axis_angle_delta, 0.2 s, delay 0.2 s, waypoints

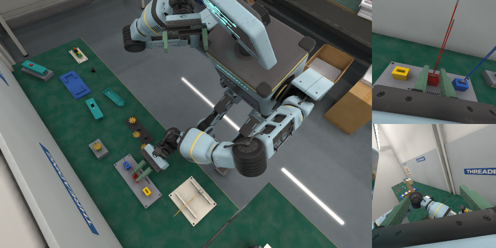R 383 -69 1254, 60 80 -7, 79 -60 -10, 110. L 688 23 848, 93 0 -37, 0 -100 0, 24. Base. Camera 768 334 1702, -38 -37 -85, -75 66 6

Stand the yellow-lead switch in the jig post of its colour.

right position: 0.0 0.0 0.0
left position: -0.2 0.0 0.0; rotation: -1.00 0.02 0.08 0.5; gripper: 2.5
base: 0.0 0.0 0.0
